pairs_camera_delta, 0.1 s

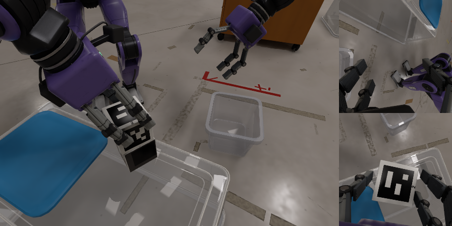R -91 3 393, 34 50 79, 52 60 -61, 98. L 129 -162 597, -65 63 43, -74 -39 -54, 116. Camera 782, -2 -70 -71

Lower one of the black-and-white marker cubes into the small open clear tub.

R: position x=-4 y=+8 z=+5 rotation rx=+0.0 ry=+0.1 rz=+0.0 | L: position x=+0 y=+0 z=+0
